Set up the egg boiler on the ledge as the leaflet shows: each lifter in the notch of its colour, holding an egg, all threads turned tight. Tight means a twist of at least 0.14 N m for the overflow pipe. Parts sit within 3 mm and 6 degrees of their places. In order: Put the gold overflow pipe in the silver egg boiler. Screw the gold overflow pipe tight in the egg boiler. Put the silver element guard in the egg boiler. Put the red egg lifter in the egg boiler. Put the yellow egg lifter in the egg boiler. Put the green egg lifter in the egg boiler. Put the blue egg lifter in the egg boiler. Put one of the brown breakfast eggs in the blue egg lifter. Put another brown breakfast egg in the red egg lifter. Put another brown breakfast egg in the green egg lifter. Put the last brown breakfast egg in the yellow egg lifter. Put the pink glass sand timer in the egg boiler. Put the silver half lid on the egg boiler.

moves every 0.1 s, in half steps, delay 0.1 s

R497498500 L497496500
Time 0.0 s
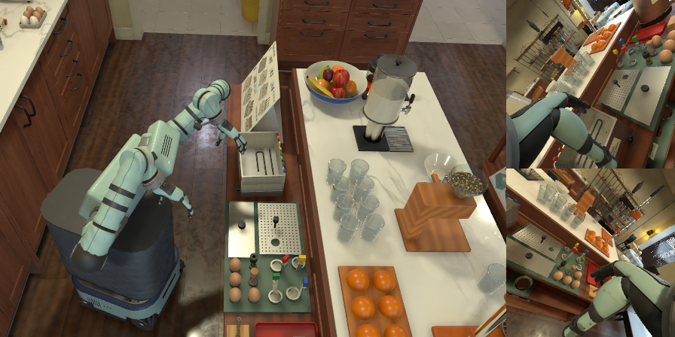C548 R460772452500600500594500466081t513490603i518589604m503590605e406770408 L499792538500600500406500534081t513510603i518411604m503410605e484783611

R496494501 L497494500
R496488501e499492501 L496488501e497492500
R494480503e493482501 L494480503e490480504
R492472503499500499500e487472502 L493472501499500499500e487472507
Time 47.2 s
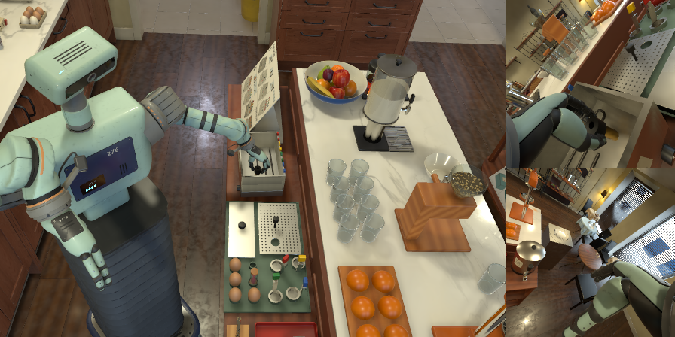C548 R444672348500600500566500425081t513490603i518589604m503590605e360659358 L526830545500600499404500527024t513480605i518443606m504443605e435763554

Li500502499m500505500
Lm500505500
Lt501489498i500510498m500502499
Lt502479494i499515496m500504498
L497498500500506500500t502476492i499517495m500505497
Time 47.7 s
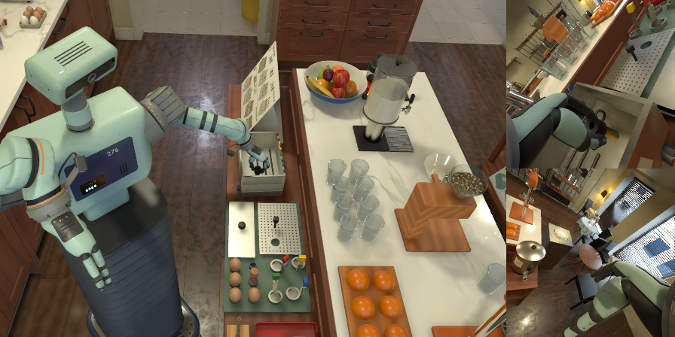C548 R444672348500600500566500425081t513490603i518589604m503590605e360659358 L527830545500600500404500527021t512479605i518445606m504446605e436763554

L499498499501542501500t502480494i499514496e527472529
L499498499501582501500i499514495e554464539
L499498499500598500500t503482495
L500498497500602500500t503480494i500517494m500506498
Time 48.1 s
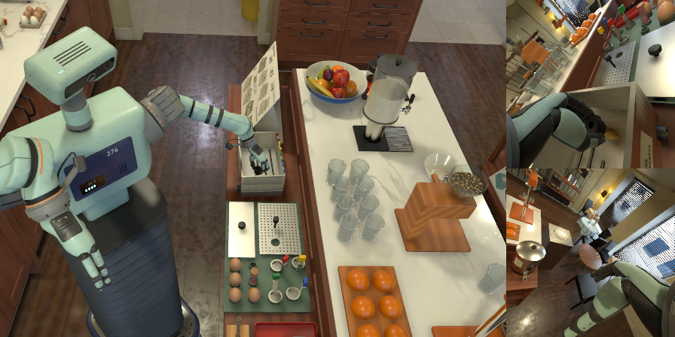C548 R443672348500600500566500425081t513490603i518589604m503590605e360659358 L526830545500600500429500571020t512478605i517445606m503446605e445758560

L500496497499604501500t503478492i500518493m500506497
L499496499499604501500t503475491i500519493m500507497
L497496497500602500500
L499496496501602501500m501506498
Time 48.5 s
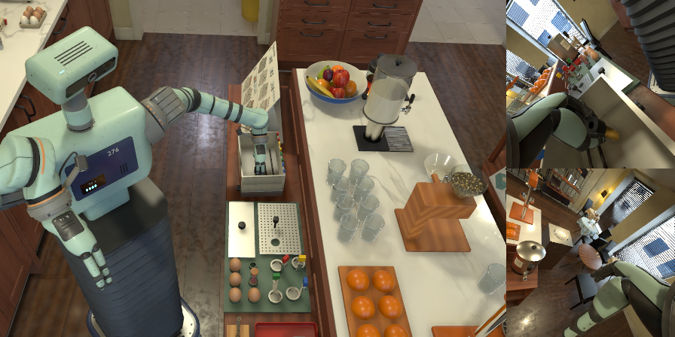C548 R444672348500600500566500425081t513490603i518589604m503590605e360659358 L526830545501600499500501600019t512478605i519446606m503447604e464756560

L497496497501602501500t503477492i498517494m501505498
L497496497503602500500t503475491i498518494m501506498
L497496497503602500500
L497496497501602501500i498518493
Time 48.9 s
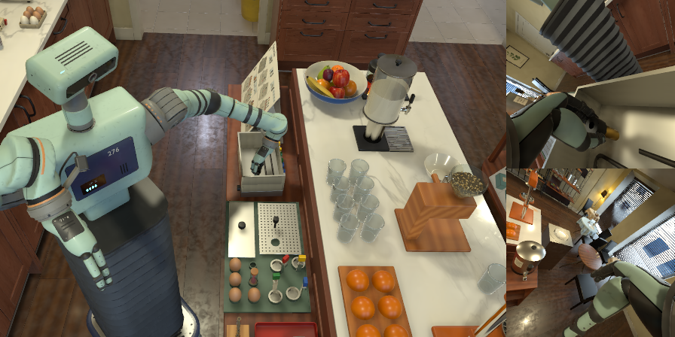C548 R444672348500600500566500425081t513490603i518589604m503590605e360659358 L526830545501600499571500571019t512478605i520446606m504447605e480754555

L497496500501602501500
L497496500503602500500
L496498499501602499500
L497498500500602500500e496512493
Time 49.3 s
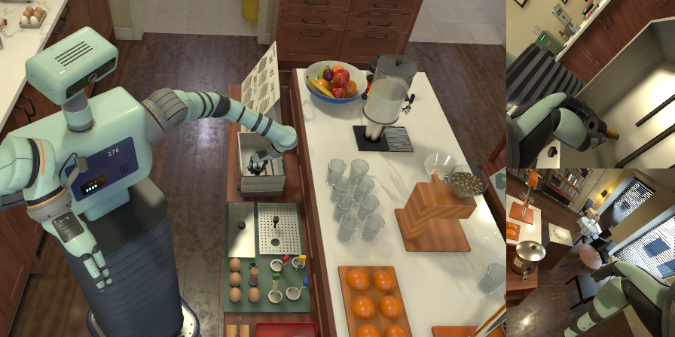C548 R444672347500600500566500425081t513490603i518589604m503590605e360659358 L526830545500600499600500500019t513478605i519446606m504447605e486754552

L497496500500602500500
L497496500501600499500
L499498501501600499500
L500498503501594499500e459512513
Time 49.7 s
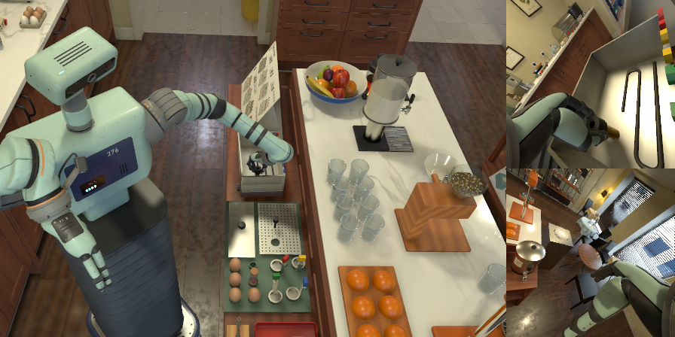C548 R443672347500600500566500425081t513490603i518589604m503590605e360659358 L526830545500600500571500430017t519477605i518445606m504449604e481757553

L501496501501558499500t494476491i499520492m500503498
L501496501500520500500
Lt489477491i500520493
hold
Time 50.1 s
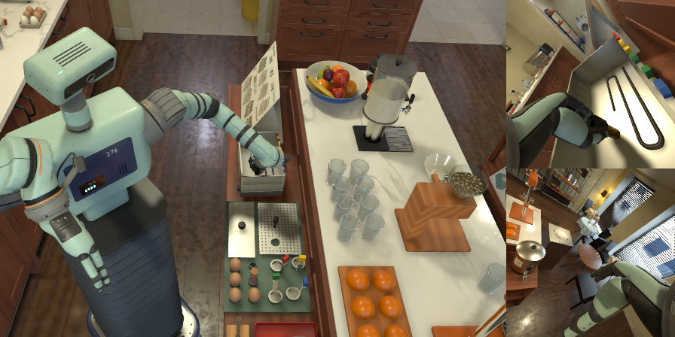C548 R443672348500600500566500425081t513490603i518589604m503590605e360659358 L525830545499600500550501414016t522476604i516444606m503450604e477758554

L501496501500500497500t495483494i501516495m501501499
Lt497494499i501506499m500501500
Lt500501500i500500499m500499500
Lt499502500i500499500
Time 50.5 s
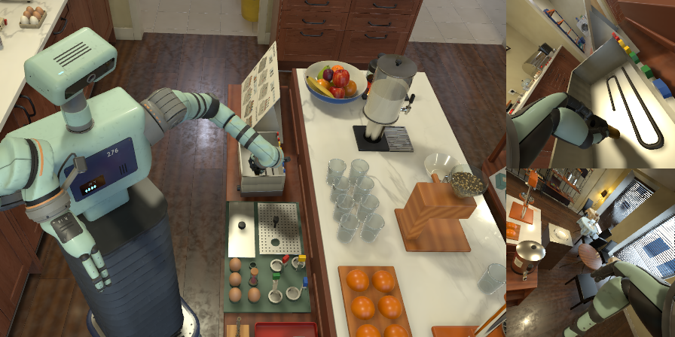C548 R443672347500600500566500425081t513490603i518589604m503590605e360659358 L525830545500600500550500413018t523477604i516443606m503450604e477758555

Lt499502500i500499500m500498500
Lt499502500i500498500m500497500
Lt498505500i500495499m500493500
Lt495505500i501495499m501490501
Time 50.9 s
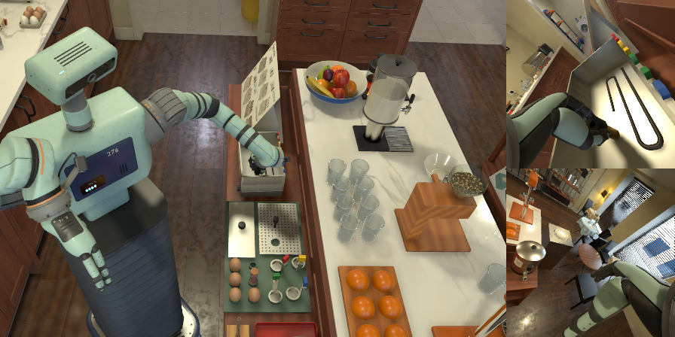C548 R444672347500600500566500425081t513490603i518589604m503590605e360659358 L526830545500600500550500413024t522480604i516440606m503446604e477758555

Lt493503500i501498499m501490501
Lt493501500i501500500m500496501
Li501501500
hold
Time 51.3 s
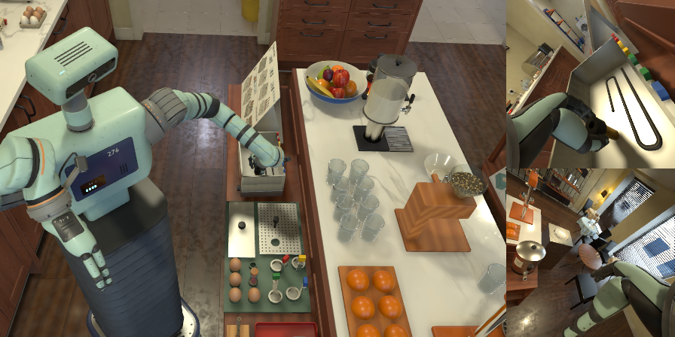C548 R444672348500600500566500425081t513490603i518589604m503590605e360659358 L526830545500600500550500414032t514483604i517438605m503438605e477758555

Lt498499500m500501500
hold
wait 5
L497470500
L499444496500498500500t500502500i500499500m500498500
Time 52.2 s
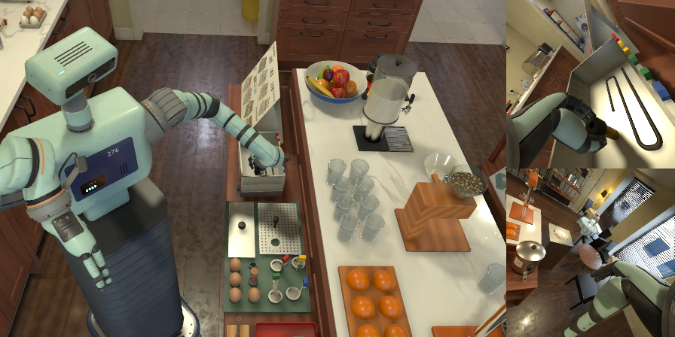C548 R444672347500600500566500425081t513490603i518589604m503590605e360659358 L526828545500600500550500414031t513482604i517438605m503439605e477756556

L504432482500490500500
L510432465500480500500t500502500
L514454449499472501500i500499500
L518480439500466503500
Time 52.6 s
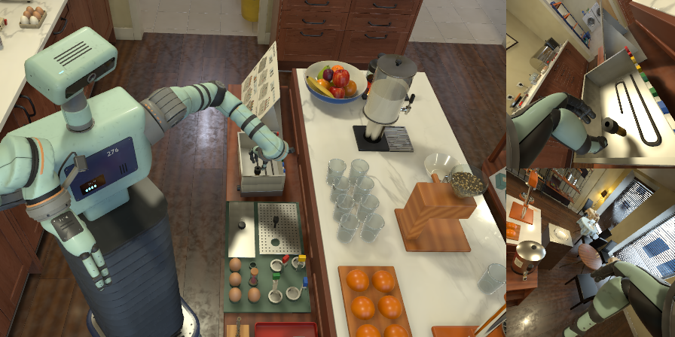C548 R443672348500600500566500425081t513490603i518589604m503590605e360659358 L528815538501600500561499421034t512484604i517437605m503437605e486745558

L522492435500462503500
L522498435499462501500e551504460
L519500435500464500500
L516500435500464500500
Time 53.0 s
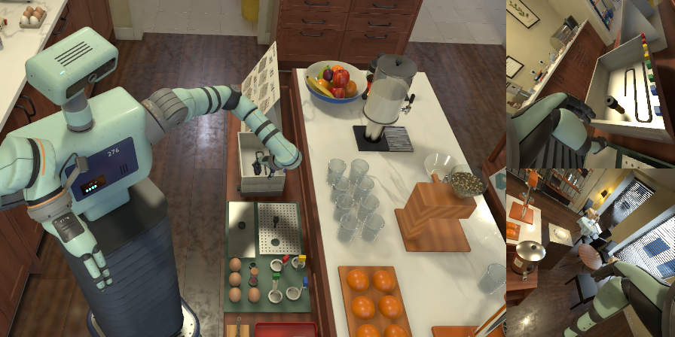C548 R444672347500600500566500425081t513490603i518589604m503590605e360659358 L532815526500600500579501439035t512484604i517437605m503437605e496744551

L518500436499464499500
L518500436499464499500
L518500436499464499500
L518502436499464499500
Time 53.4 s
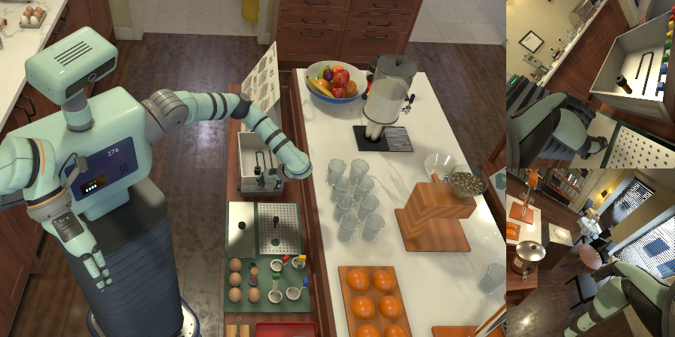C548 R444672347500600500566500425081t513490603i518589604m503590605e360659358 L537816509500600501594500466035t512484604i517437605m503437605e506747540

L518502436499464499500
L518506436499464499500
L515524442500466500500
L512542450500470500500
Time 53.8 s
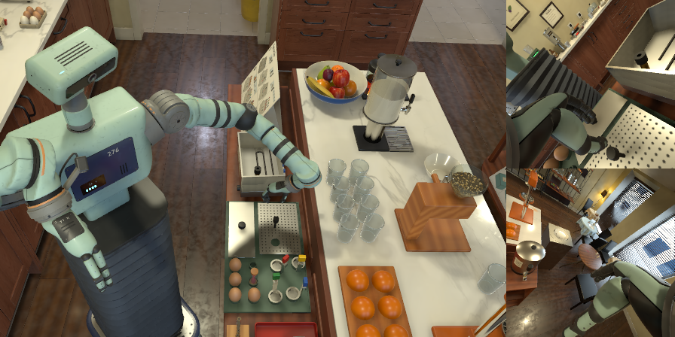C548 R444672347500600500566500425081t513490603i518589604m503590605e360659358 L541819497500600500599500490035t512484604i517437605m503437605e510750533

L507546467499482499500
L501542487e490536470
L497524497500498497500
hold
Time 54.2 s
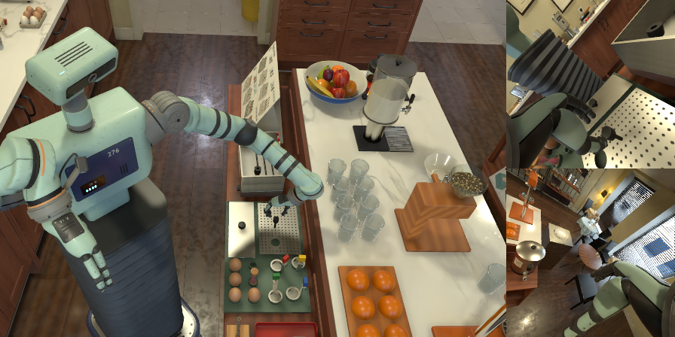C548 R444672347500600500566500425081t513490603i518589604m503590605e360659358 L543829491499600500600501502035t512484604i517437605m503437605e510759523

hold
hold
L500514503
L500532503
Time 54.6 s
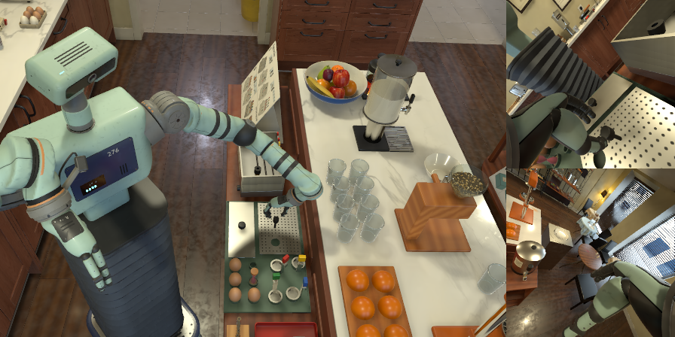C548 R444672347500600500566500425081t513490603i518589604m503590605e360659358 L543831491500600500600500502035t512484604i517437605m503437605e509759522

L499534501
L499528501
L497514500
hold
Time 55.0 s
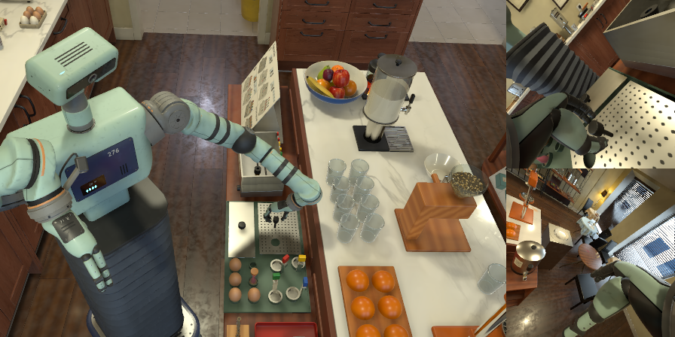C548 R444672347500600500566500425081t513490603i518589604m503590605e360659358 L543837491499600500600501502035t512484604i517437605m503437605e509763517

hold
Lt500497500i500502500m500502500
L499498501t500495500i500505500m500505500
hold
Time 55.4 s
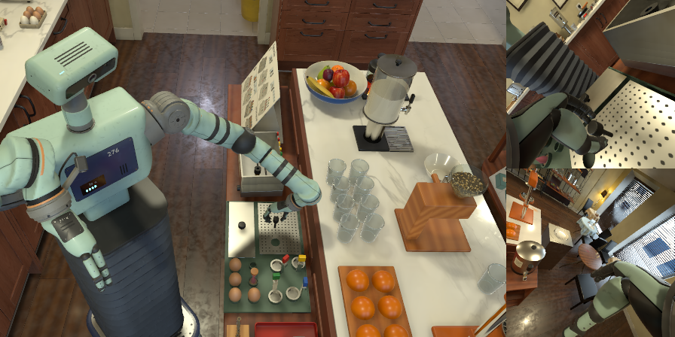C548 R444672347500600500566500425081t513490603i518589604m503590605e360659358 L543837492500600500600500502031t513482604i517439605m503439605e509763517

Lt500496500i500505500m500505500
Lt500496500i500505500m500505500
Li500505500m500505500
Lt500496500i500505500m500505500
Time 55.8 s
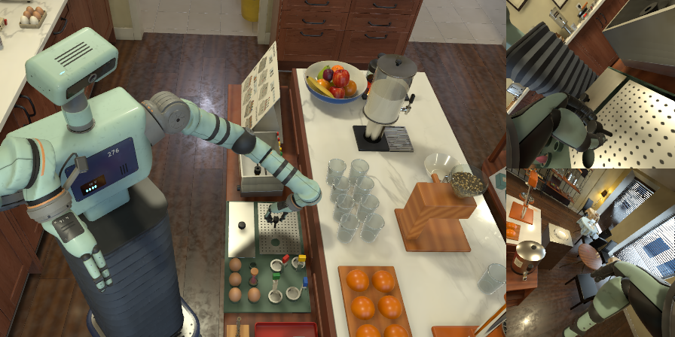C548 R444672347500600500566500425081t513490603i518589604m503590605e360659358 L543837492500600500600500502020t513477604i517445605m503445605e509763517

Lt500496500i500505500m500505500
L497496500t500501500i501500500m500505500
Lt500495499i500504499m500501499
Lt501488496i500507497m501502498
hold
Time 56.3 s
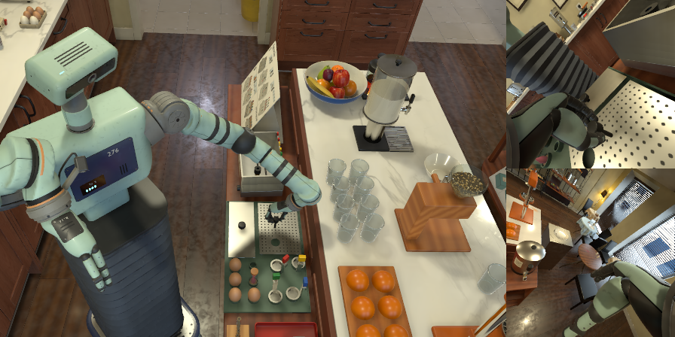C548 R444672347500600500566500425081t513490603i518589604m503590605e360659358 L543837492500600500600500502016t513476604i518448605m503447605e509763517

Lt501489497m500503499
Lt501489497i499507498m500504499
Li499508498m500505499
hold
Lt501488497
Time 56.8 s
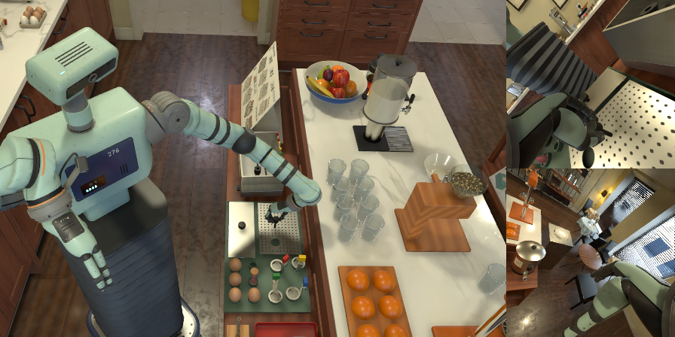C548 R444672347500600500566500425081t513490603i518589604m503590605e360659358 L543837492500600500600500502015t513475604i518448605m503448605e509763517

L497492500m500504498
L497472500t501487496
L499448501i499508497
L499428501t501485495i499509497m501505498
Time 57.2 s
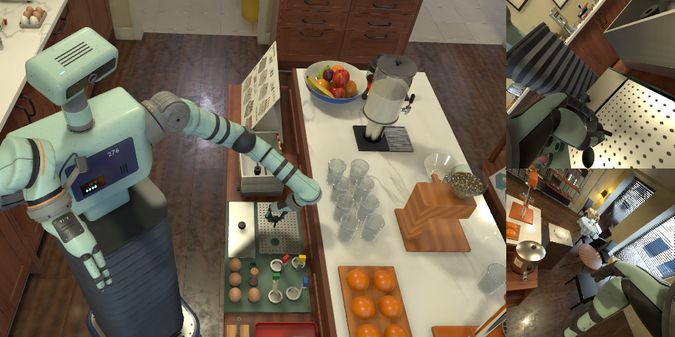C548 R444672347500600500566500425081t513490603i518589604m503590605e360659358 L543834492500600500600500502015t513475604i518448605m503448605e509760521

L496412501t501484495i500510497
L494404506i500510497
L493406513499498501500m500505498
L490412527
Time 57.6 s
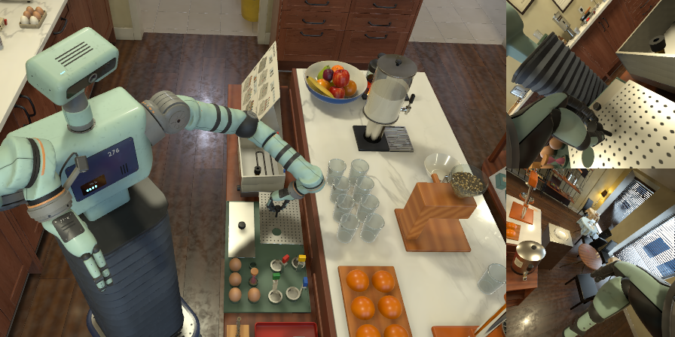C548 R444672347500600500566500425081t513490603i518589604m503590605e360659358 L543815493501600500600499502015t513475604i518448605m504448605e511748532

L488418544
L482430564
L477442578499498501500e472444560
L474454586
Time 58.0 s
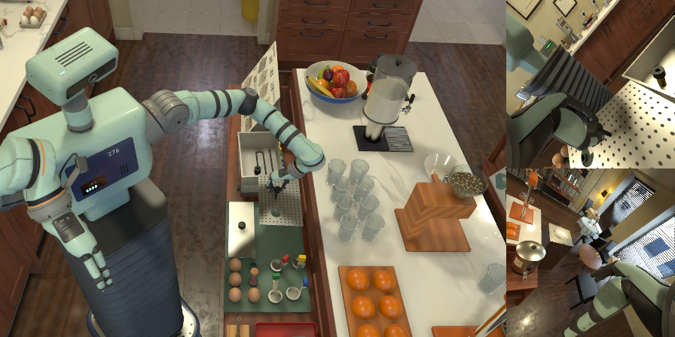C548 R444672347500600500566500425081t513490603i518589604m503590605e360659358 L540800504501600500600499503014t513475604i518448605m503448605e507734545

L471464592501498501500
L471468595501498501500
L473468594501498501500
L473470594501498501500
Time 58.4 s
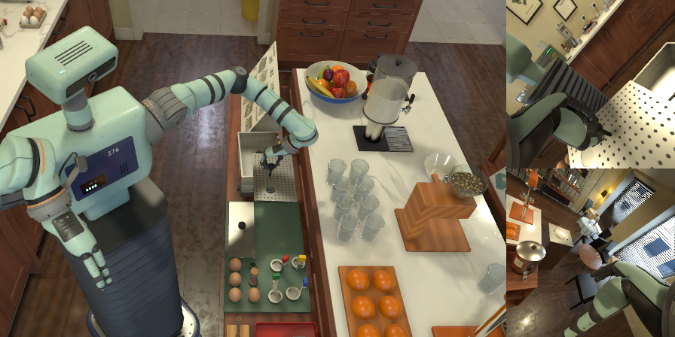C548 R444672348500600500566500425081t513490603i518589604m503590605e360659358 L535793524500600499600500505014t513475604i518448605m503448605e498724557

L473470594501498501500
L471472595500498500500
L473478594501498499500
L474498589503498500500e459512522
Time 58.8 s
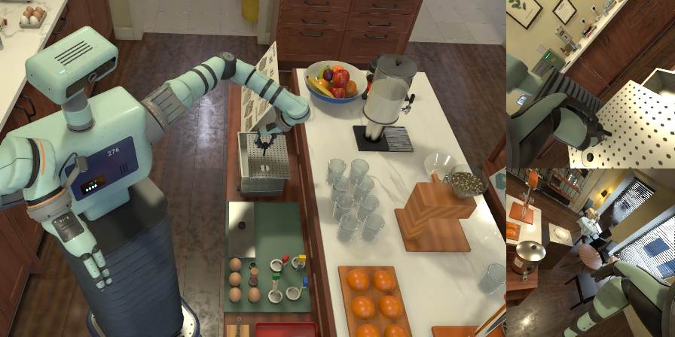C548 R444672347500600500566500425081t513490603i518589604m503590605e360659358 L530788542500600499600500506014t513475604i518448605m503448605e490720563

L477518581501498501500e466526514
L482542561t503484495
L488560538
L494554517
